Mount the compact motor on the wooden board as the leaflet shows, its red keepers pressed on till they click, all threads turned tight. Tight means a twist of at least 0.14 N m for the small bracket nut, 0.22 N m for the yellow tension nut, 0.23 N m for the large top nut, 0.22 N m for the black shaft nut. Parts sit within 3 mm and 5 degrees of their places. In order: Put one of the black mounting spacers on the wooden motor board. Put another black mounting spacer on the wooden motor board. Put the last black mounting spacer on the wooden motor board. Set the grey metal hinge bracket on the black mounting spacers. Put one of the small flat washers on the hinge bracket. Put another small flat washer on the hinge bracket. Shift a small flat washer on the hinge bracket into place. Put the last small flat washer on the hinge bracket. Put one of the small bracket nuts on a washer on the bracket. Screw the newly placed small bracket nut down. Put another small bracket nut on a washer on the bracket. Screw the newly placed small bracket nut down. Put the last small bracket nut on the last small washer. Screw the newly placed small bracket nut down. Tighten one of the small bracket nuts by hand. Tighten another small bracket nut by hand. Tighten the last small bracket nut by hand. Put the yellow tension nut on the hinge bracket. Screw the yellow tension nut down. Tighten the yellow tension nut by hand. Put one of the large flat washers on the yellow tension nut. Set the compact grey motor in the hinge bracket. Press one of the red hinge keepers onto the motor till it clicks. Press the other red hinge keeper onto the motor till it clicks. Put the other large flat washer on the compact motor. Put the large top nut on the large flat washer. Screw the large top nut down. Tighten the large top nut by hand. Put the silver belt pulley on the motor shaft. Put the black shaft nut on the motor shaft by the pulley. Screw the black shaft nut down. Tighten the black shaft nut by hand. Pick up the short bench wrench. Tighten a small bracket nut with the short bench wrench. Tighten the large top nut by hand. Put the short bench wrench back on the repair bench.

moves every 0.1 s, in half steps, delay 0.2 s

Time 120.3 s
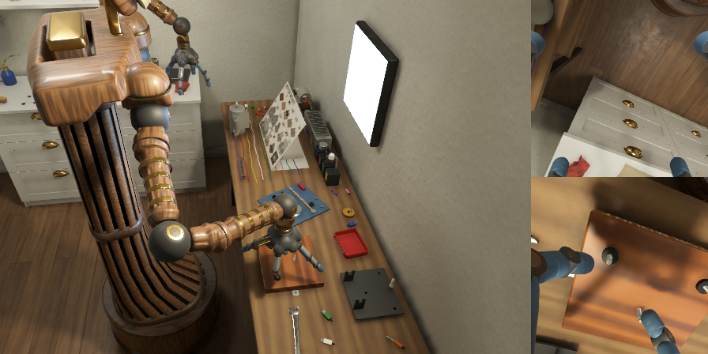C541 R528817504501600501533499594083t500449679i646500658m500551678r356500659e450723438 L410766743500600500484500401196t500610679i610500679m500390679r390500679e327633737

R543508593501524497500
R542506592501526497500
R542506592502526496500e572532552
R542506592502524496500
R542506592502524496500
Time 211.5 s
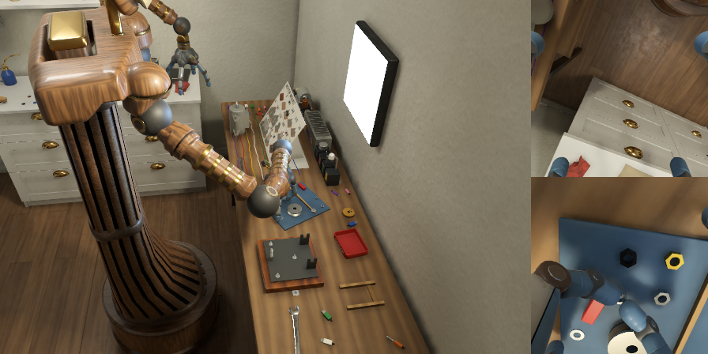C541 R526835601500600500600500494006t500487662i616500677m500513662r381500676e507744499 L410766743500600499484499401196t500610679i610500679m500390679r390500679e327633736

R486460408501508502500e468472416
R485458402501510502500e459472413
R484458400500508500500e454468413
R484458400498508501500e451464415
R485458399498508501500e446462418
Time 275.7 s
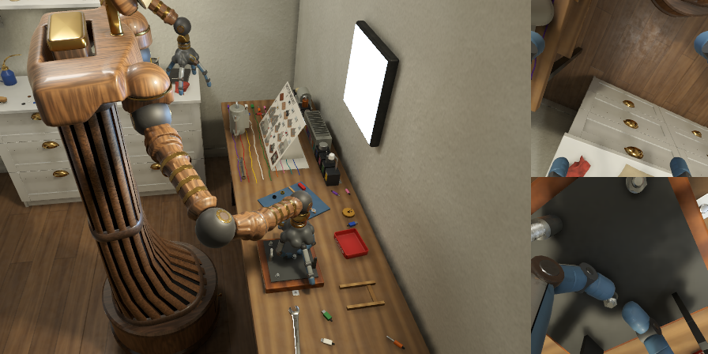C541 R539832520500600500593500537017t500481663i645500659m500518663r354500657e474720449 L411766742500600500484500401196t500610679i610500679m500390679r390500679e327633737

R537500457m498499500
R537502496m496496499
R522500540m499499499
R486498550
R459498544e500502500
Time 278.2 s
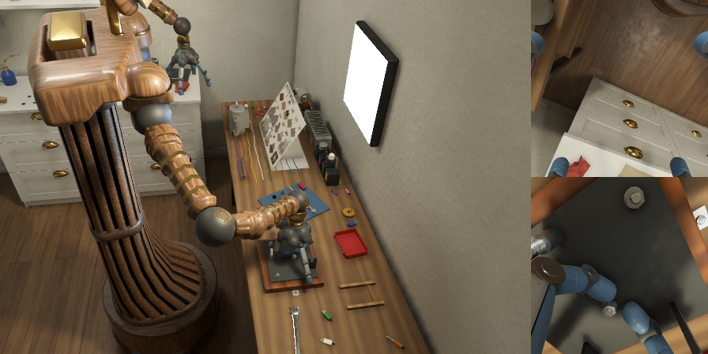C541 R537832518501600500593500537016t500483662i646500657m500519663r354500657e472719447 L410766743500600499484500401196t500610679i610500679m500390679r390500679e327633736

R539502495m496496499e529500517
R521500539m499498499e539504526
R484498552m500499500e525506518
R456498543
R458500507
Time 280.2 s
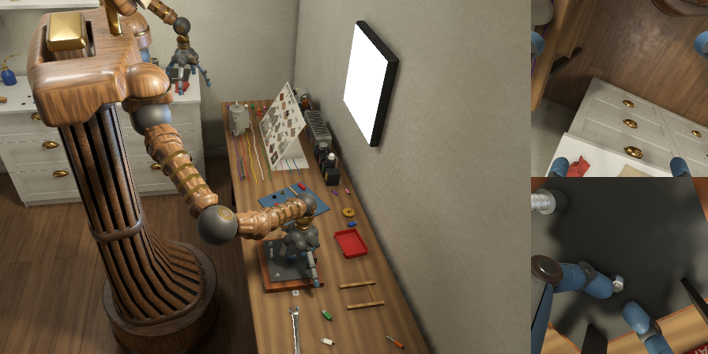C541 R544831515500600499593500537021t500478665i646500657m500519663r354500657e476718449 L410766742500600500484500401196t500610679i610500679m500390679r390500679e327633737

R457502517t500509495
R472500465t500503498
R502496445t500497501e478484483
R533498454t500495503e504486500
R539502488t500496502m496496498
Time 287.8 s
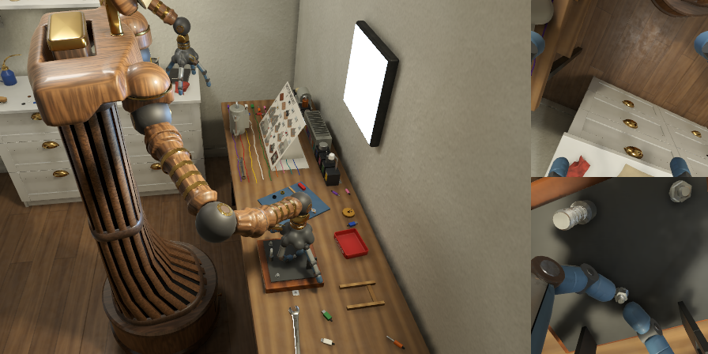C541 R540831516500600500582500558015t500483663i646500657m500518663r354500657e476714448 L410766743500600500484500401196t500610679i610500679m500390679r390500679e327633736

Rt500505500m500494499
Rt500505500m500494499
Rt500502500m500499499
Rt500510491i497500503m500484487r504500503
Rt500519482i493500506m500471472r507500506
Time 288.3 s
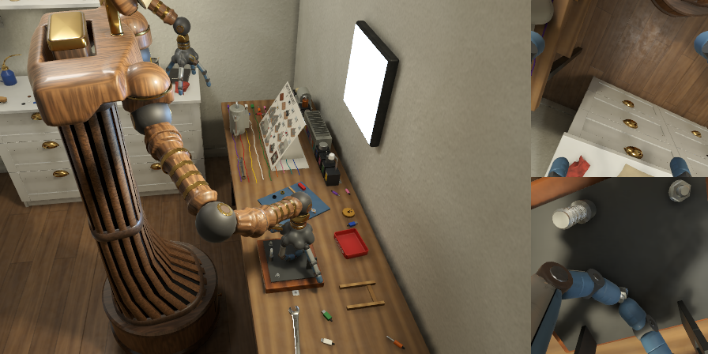C541 R540831516500600500582500557005t500488664i646500657m500513665r354500657e476714448 L410766743500600500484500401196t500610679i610500679m500390679r390500679e327633736

Rt500525474i493500506m500462458r508500506
Ri492500506r508500506
Rt500526473i492500506r508500506
Ri492500506m500461457r508500505
Ri492500505r508500505
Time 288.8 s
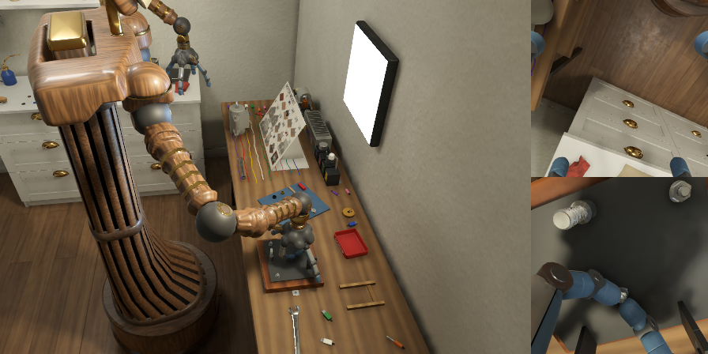C541 R540831516500600500582500558005t500488664i636500666m500513664r365500666e475714448 L410766743500600500484500401196t500610679i610500679m500390679r390500679e327633736

Ri492500505r508500505
Ri492500505r508500505
Ri492500505r509500505
Rr509500504
hold
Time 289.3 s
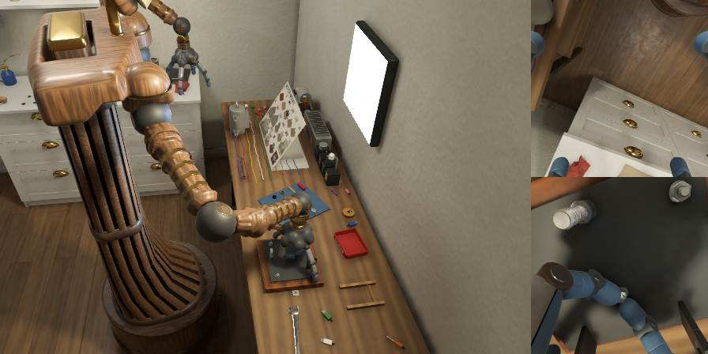C541 R540831516500600500582500558005t500488664i625500673m500513664r376500673e475714448 L410766743500600500484500401196t500610679i610500679m500390679r390500679e327633736

Rr504500502
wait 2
R497500499500506500500
R497500499500512500500e504500502
R497500499500514500500
R497500499500512500500
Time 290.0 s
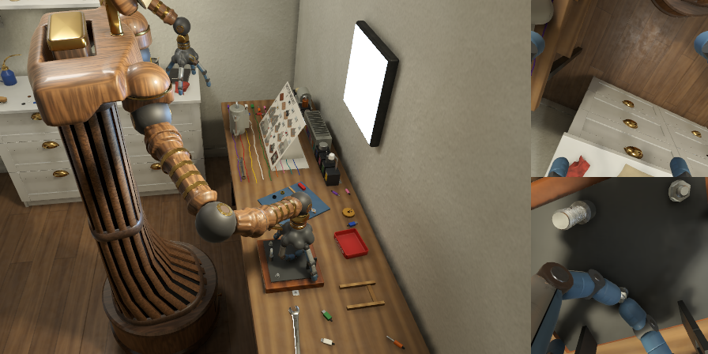C541 R540831516500600500583500555005t500488664i621500675m500513664r383500676e475714448 L410766743500600500484500401196t500610679i610500679m500390679r390500679e327633736

R498500501500514500500
R498500501500514500500
R497500499501514502500
R497500499500514500500
R497500499500514500500
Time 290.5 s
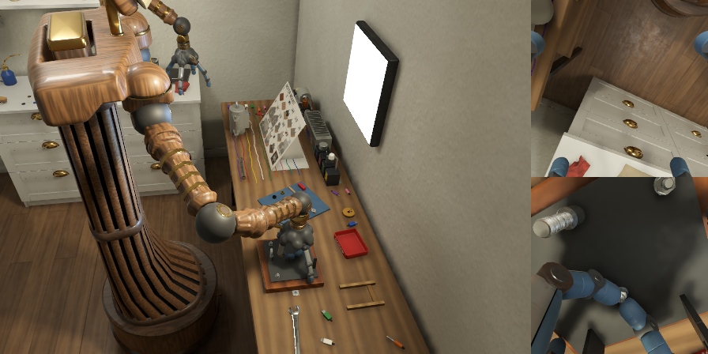C541 R540831516500600500589500545005t500488664i621500675m500513664r384500677e475715448 L410766743500600500484500401196t500610679i610500679m500390679r390500679e327633736

R498500501500514500500
R498500501500516500500
R498500501500516500500
R498500501500514500500
R498500501500514500500
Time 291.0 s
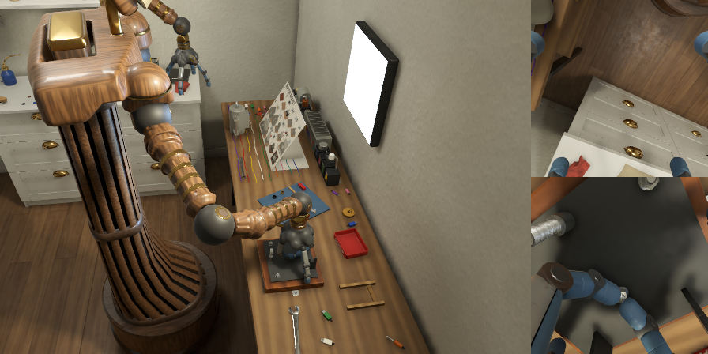C541 R540831516500600500594500533006t500488664i621500675m500513665r384500677e474717448 L410766743500600500484500401196t500610679i610500679m500390679r390500679e327633736

R498500501500516500500
R498500501500516500500
R498500501500514500500e501504502
R498500501500514500500
R498500501500514500500
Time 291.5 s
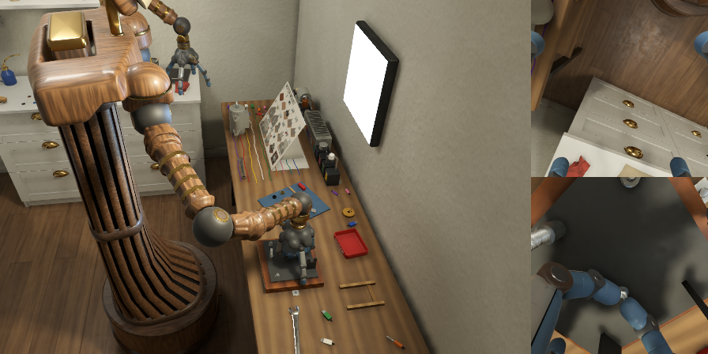C541 R540831516499600500598501521006t500488664i621500675m501514665r384500677e473719448 L410766743500600500484500401196t500610679i610500679m500390679r390500679e327633736

R498500501500516500500
R498502501500516500500
R498502501500514500500
R498502501502514499500
R498502501502514499500
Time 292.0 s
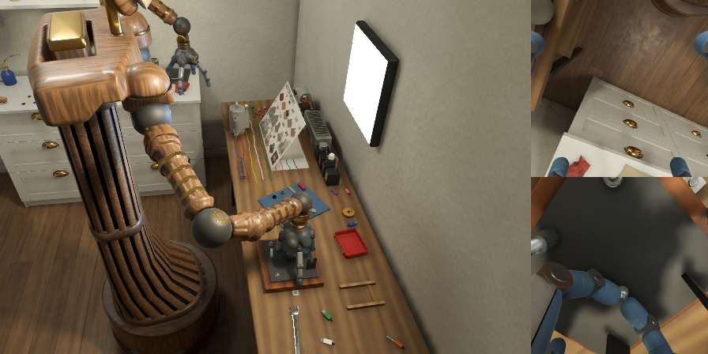C541 R539830516499600500600501509006t500488664i621500675m502514665r384500677e472720448 L410766743500600500484500401196t500610679i610500679m500390679r390500679e327633736

R498502501500516500500m496461457
R499502503500516500500e501504502
R499502503500514500500
R499502503500514500500
R499502503500516500500
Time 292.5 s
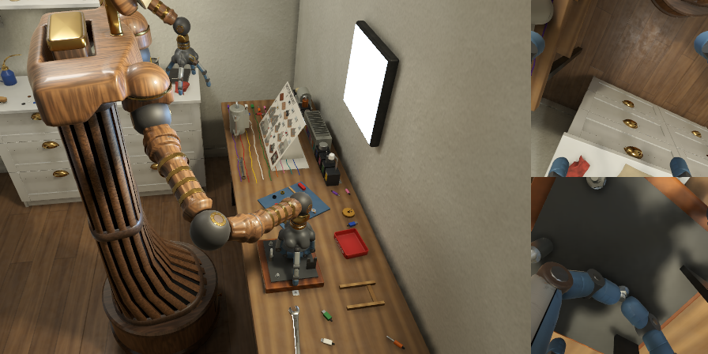C541 R539830516500600500600500496006t500488664i621500675m503514665r384500677e471721447 L410766743500600500484500401196t500610679i610500679m500390679r390500679e327633737

R499502503500516500500
R499502503500514500500
R499502503502514499500t501527471m494461457
hold
hold
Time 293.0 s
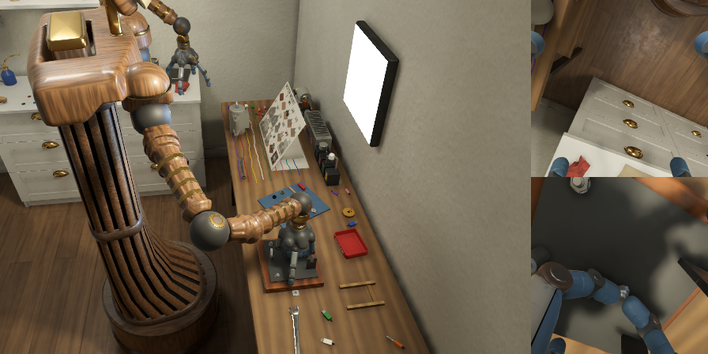C541 R539830515499600500599501485007t500488665i621500675m504514665r384500677e471723447 L410766743500600500484500401196t500610679i610500679m500390679r390500679e327633737

Rt501522479m494467469
Rt500508493m497487491
Rt500499500m501500500
Rt500498500m500501500
Rt500498500m501503500
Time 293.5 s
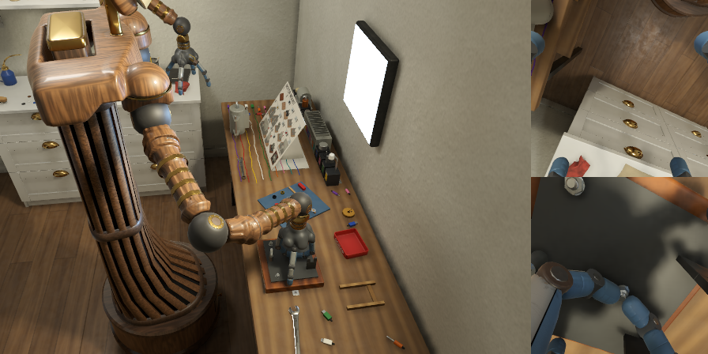C541 R539830516500600500598500482007t500487665i621500675m503514665r384500677e470724447 L410766743500600500484500401196t500610679i610500679m500390679r390500679e327633737

Rt500497500m500504500
Rt500494500i505500497m500506500r495500497
Rt500494499i514500491m498506499r484500491
Ri519500487m497504499r480500488
Rt500499499m497501499r481500488
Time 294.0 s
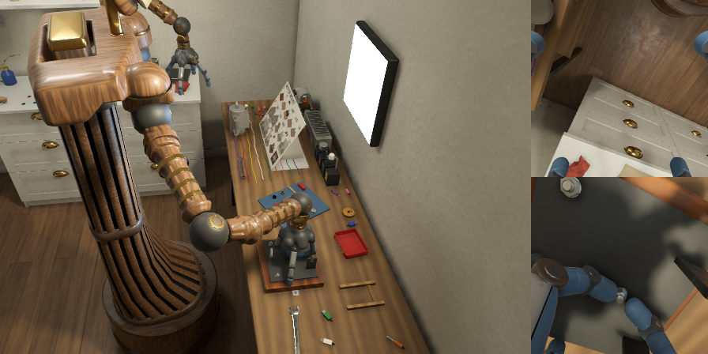C541 R540831516500600500598500481017t500482664i623500674m504518665r381500675e470724447 L410766743500600500484500401196t500610679i610500679m500390679r390500679e327633736

Ri512500491m498500499r485500490
Ri507500494
Ri505500496r495500496
Rr498500498
Ri504500496r498500498
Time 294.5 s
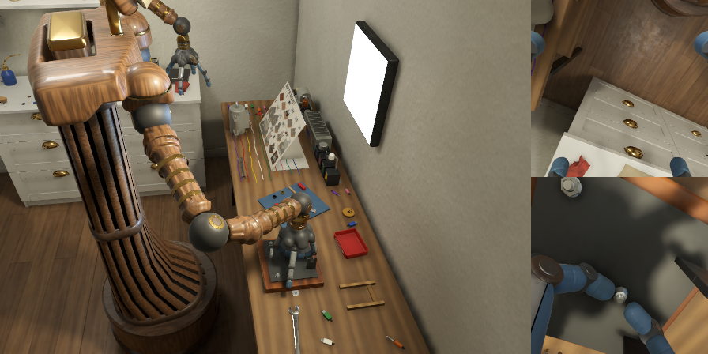C541 R540831516500600500598500481021t500479663i643500660m500521663r356500659e470724447 L410766743500600500484500401196t500610679i610500679m500390679r390500679e327633736

Ri502500498
R499498498500496500500i502500498
R499498498500490500500i503500497
R498498501500482500500
R498500501499478498500
R498500501499474498500e514484503
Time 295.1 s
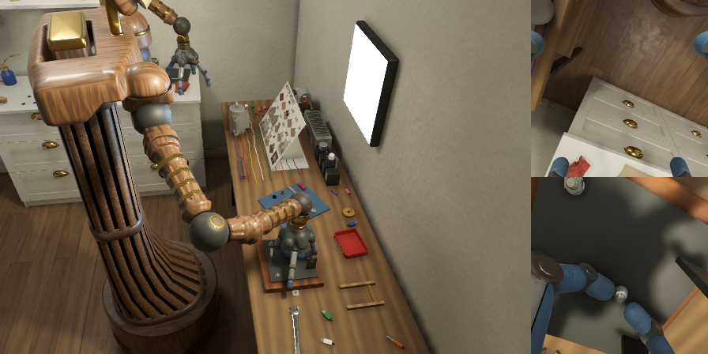C541 R540831516500600500599500486021t500479663i644500660m500521663r354500657e471723447 L410766743500600500484500401196t500610679i610500679m500390679r390500679e327633736

R499498498500470500500
R499496498500472500500
R497498499500476500500
R498500501500482500500
R500500500500490500500
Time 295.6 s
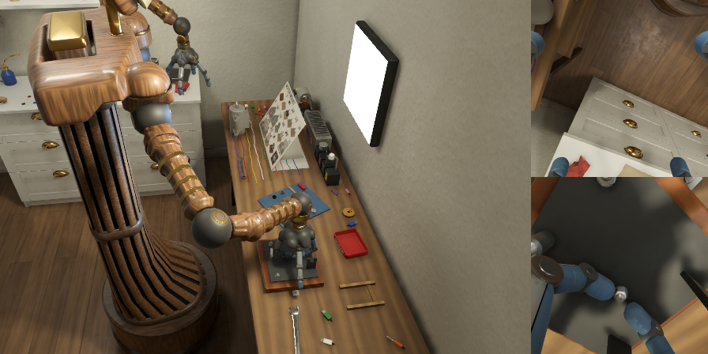C541 R540831516500600500600500510021t500479663i644500660m500521663r354500657e472720448 L410766743500600500484500401196t500610679i610500679m500390679r390500679e327633736

R499498498500496500500
R497498499
hold
Rt500503500i502500498m500497500
Rt500506500m500495500
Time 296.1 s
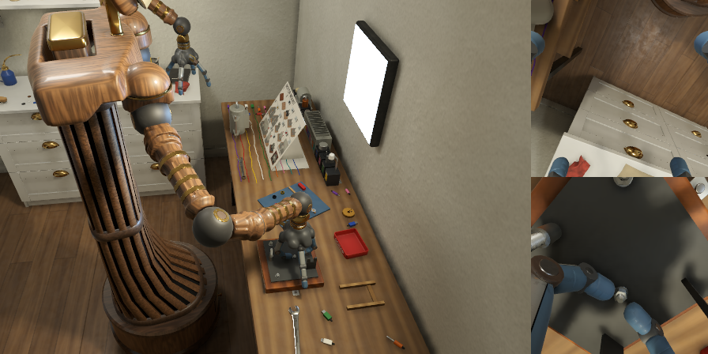C541 R540831516500600500598500519021t500479663i644500660m500521663r354500657e473719448 L410766743500600500484500401196t500610679i610500679m500390679r390500679e327633736

Rm500495500
Rt500506500i503500497m500495500
Rt500506500m500495500
Rt500506500m500495500
Rt500501499m500494499
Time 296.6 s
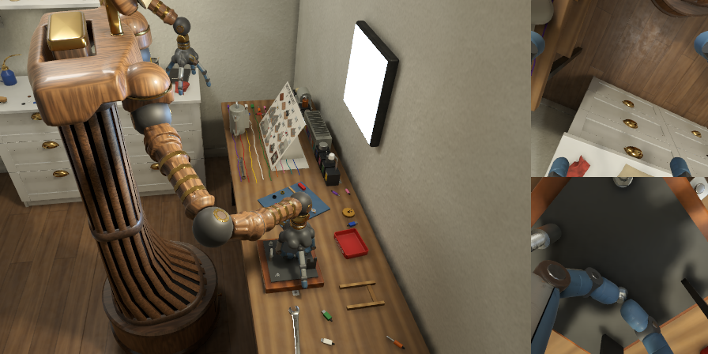C541 R540831516500600500598500519008t500487664i642500661m500515663r354500657e473719448 L410766743500600500484500401196t500610679i610500679m500390679r390500679e327633736

Rt500506495i503500497m500491493r501500501
Rt500516485i500500499m500477478r506500505
Rt500525476i497500502m500467464r507500506
Rt500527473i495500504m500464459r508500506
Ri495500504m500463458r508500506
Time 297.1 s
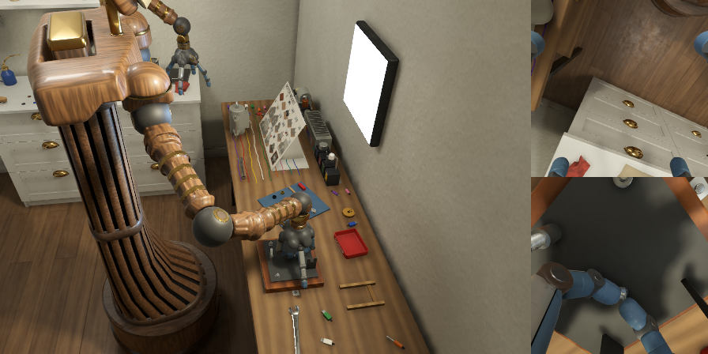C541 R540831516500600500598500519005t500488664i637500665m500513664r358500661e473719448 L410766743500600500484500401196t500610679i610500679m500390679r390500679e327633737

Rt500527473i497500502r508500506
Ri497500502r508500505
Rr508500505
Ri497500502r508500505
Ri497500502r508500505
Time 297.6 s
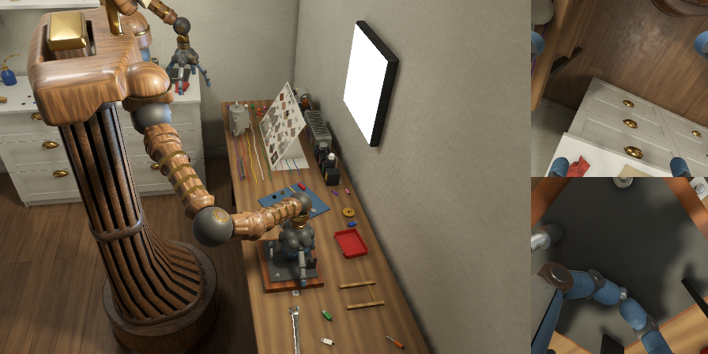C541 R540831516500600500598500519005t500488664i630500670m500513664r371500670e473719448 L410766743500600500484500401196t500610679i610500679m500390679r390500679e327633737

Rr509500505
hold
hold
R500500500500504500500r504500501
R500500500500510500500
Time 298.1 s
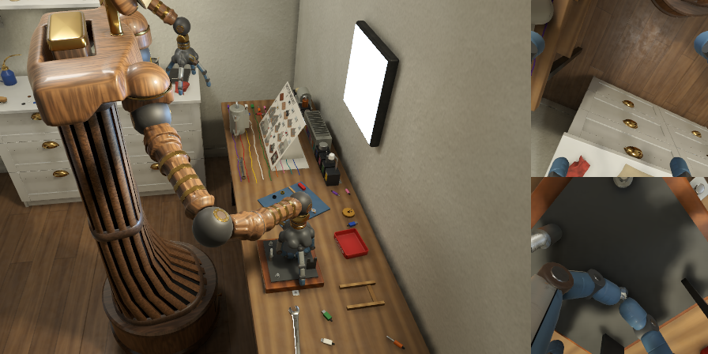C541 R540831516500600500598500519005t500488664i628500672m500513664r381500676e473719448 L410766743500600500484500401196t500610679i610500679m500390679r390500679e327633737

R500500500500512500500
R500500500499514498500
R500500500499514498500
R500500500500514500500
R500500500502516499500
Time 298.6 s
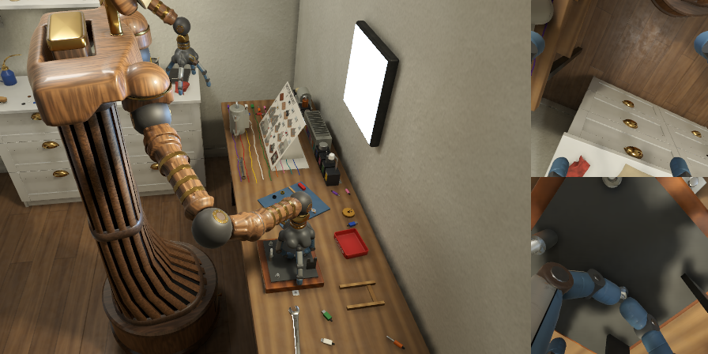C541 R540831516500600499600500509006t500488664i628500672m501513664r385500677e473720448 L410766743500600500484500401196t500610679i610500679m500390679r390500679e327633737

R500500500502516499500
R500500500500516500500i499500500m497462457e501504502
R498500501500516500500
R499500503500516500500i498500501
R499502503502516499500t500528472i495500502m496462456
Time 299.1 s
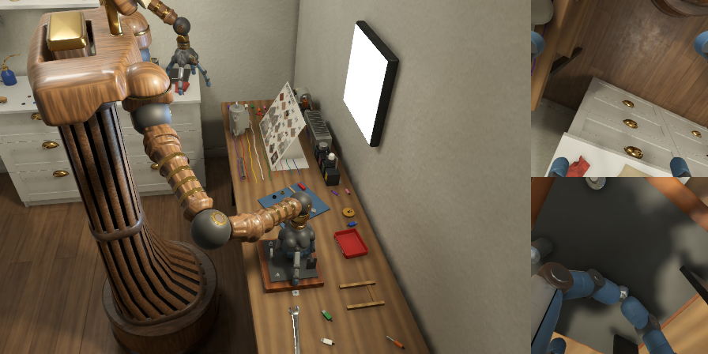C541 R539830516499600499600500496006t500488665i626500672m503514665r385500677e472721448 L410766743500600500484500401196t500610679i610500679m500390679r390500679e327633737

R499502503502514499500
R499502503499514498500i495500502
R499502503499516498500i494500503
R501502502500514500500
R501502502500510500500
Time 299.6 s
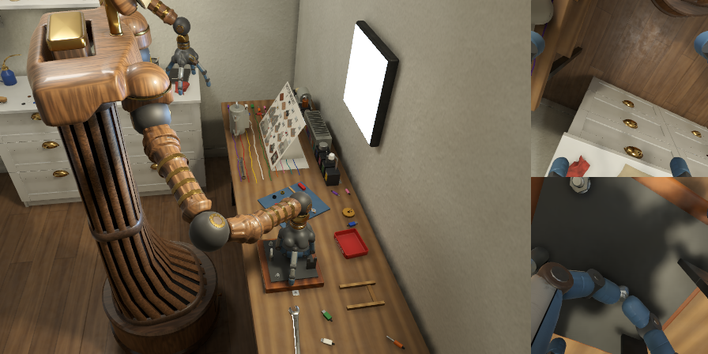C541 R539830516500600499599500484006t500488665i620500675m504514665r385500677e471723448 L410766743500600500484500401196t500610679i610500679m500390679r390500679e327633737

Rm493462456
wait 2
Rt500516487i499501500m496477480
Rt500500499i501500500m500499500
Rt500499500i501500500m500501500
Rt500498500i499500500m500502500
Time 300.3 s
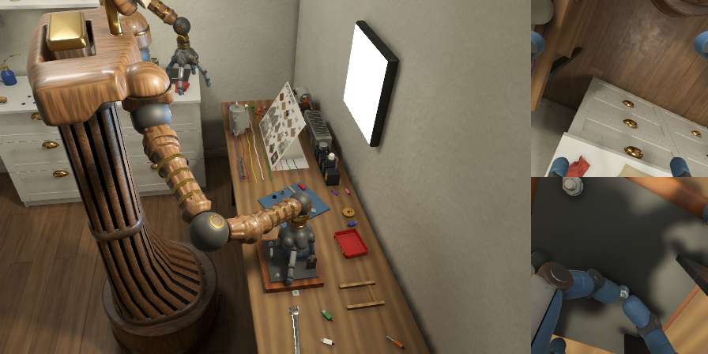C541 R539830516500600499598500480007t500487665i619499676m504513665r385500677e471724448 L410766743500600500484500401196t500610679i610500679m500390679r390500679e327633737

Rt500498500i499500500m501504500
R498500501t500497500i501500499m500504500r498500499
Rt500492499i511501495m498507500r487500493
Rt500493498i517501490m497505499r483500491
Rt500497498i516501489m497503499r479500487
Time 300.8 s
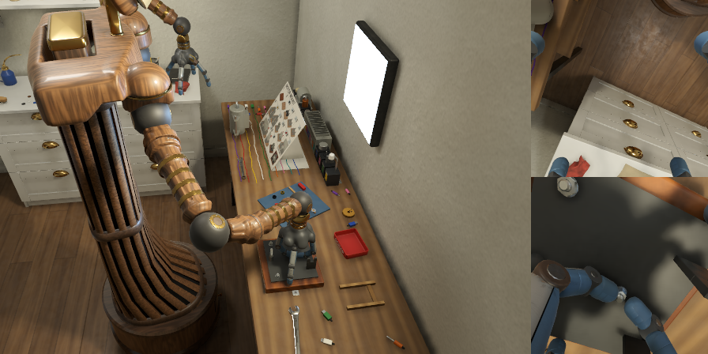C541 R540831516500600499598500480016t500482665i622499674m504518664r381500675e471724448 L410766743500600500484500401196t500610679i610500679m500390679r390500679e327633736

Ri512500491m498500499
Ri512500491r490500493
Rt500501500r493500495
Ri505500496r494500496
Rm499500500
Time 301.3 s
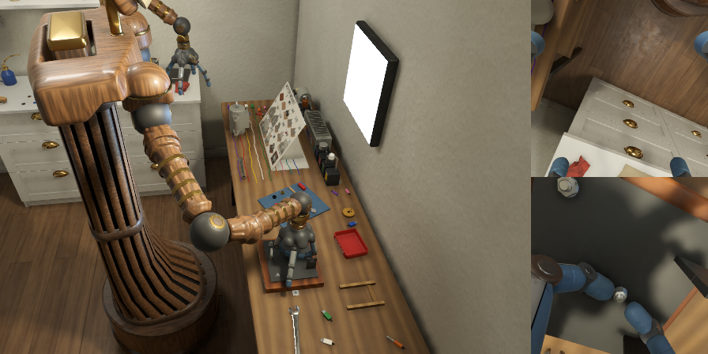C541 R540831516500600499598500479022t500479663i644500659m501521663r358500660e470724448 L410766743500600500484500401196t500610679i610500679m500390679r390500679e327633736

Rr499500499
R498490501502504499500r499500499
R497474502502508499500e500486496
R485468509500516500500r497500497
R462474523500524500500
